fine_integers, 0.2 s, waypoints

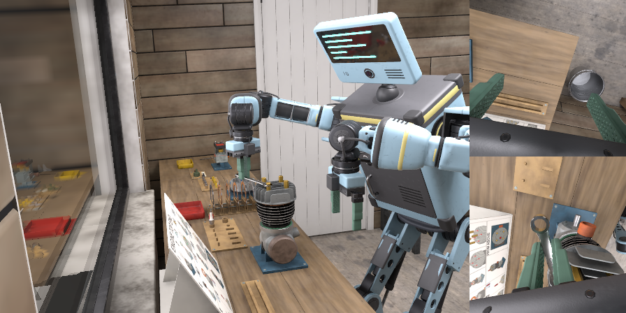R 534 -238 281, 2 0 -100, -100 -10 -2, 12. L 509 208 262, -1 -1 -100, 34 94 -1, 110. Base. Camera 1253 959 672, -49 -84 -23, -86 51 -6
53383,-23786,28124,-23192,21040,-273,1206,50923,20812,26240,-5365,-30918,213,11000,0,0,0

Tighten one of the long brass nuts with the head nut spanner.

52656,-23706,28093,-23284,21215,77,23,50772,20742,26428,-5359,-31096,170,11000,-36,-12,-2
